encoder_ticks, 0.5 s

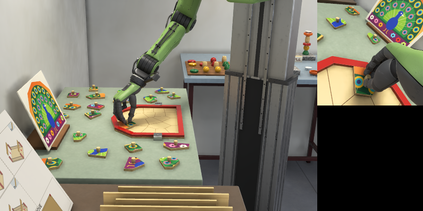R joints -31 29 96 -32 55, 302 -350 813, 8 12 -99, 86 -51 1, 6, tips 15 36 125, 24 57 126, 6 55 125, -10 42 58. Torso joints 876. Base. Camera 1446 609 1404, -77 -54 -34, -58 81 1
1700,2376,3144,1682,2679,6,15,36,125,24,57,126,6,55,125,-10,42,58,876,0,0,2048

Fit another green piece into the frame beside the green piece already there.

1673,2408,3199,1649,2710,35,15,21,124,24,72,126,6,72,125,-10,41,63,876,0,0,2048
